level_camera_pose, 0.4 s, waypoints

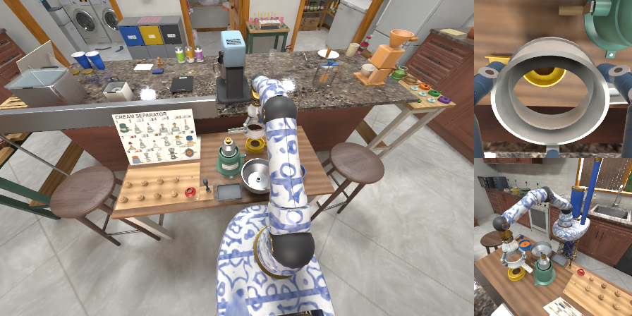R 97 616 665, 0 100 -2, -93 1 36, 111, tips 0 -67 147, 54 30 147, -54 31 146. Base. Head -6 54. Camera 801, 0 81 59, 100 0 0
R524654416500600498407501536111t500500500i500500500m500500500 B500500500 E500500

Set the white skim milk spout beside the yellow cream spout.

R529675420500600499407501536096t500516501i476488499m525487499
